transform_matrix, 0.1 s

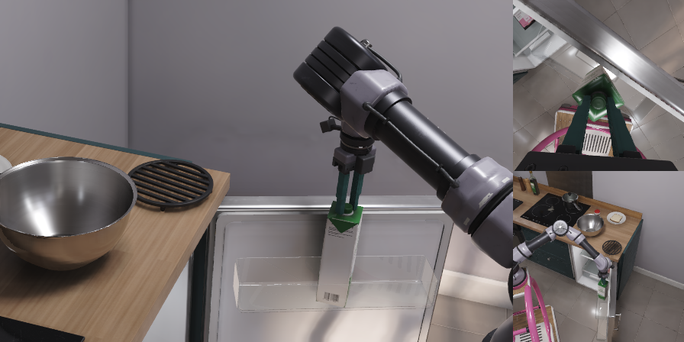R 70 -736 882, 0 0 -100, -100 -10 0, 26. Camera 1046 420 1821, -47 -73 -50, -86 50 8
matrix: 0.099 -0.995 0.002 0.070 -0.995 -0.099 0.000 -0.736 0.000 -0.002 -1.000 0.882; gripper: 0.026

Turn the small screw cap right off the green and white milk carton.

matrix: 0.177 -0.984 0.001 0.068 -0.984 -0.177 0.002 -0.738 -0.001 -0.002 -1.000 0.885; gripper: 0.000
